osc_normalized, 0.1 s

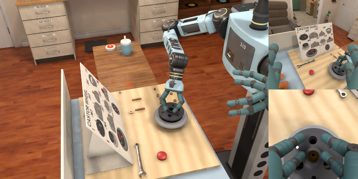R 404 10 104, 30 49 -82, 85 -52 0, 25, tips 19 -21 131, 19 20 131, -19 22 131, -19 -22 132. L 334 346 445, 78 -56 -28, -55 -83 11, 112, tips 19 66 131, 19 -66 131, -19 -66 131, -19 66 131. Base. Camera 721 883 942, -14 -78 -62, -98 21 -4

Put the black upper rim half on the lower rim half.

[0.000, 0.000, -0.024, 0.000, 0.000, 0.000, 0.56, 0.000, 0.000, 0.000, 0.000, 0.000, 0.000, 0.000, 0.000, 0.000, 0.000, 0.000, 0.000, 0.000, 0.000, 0.000, 0.000, 0.000, 0.000, -1.00, 0.000, 0.000, 0.000, 0.000, 0.000, 0.000, 0.000, 0.000, 0.000, 0.000, 0.000, 0.000, 0.000, 0.000, 0.000]
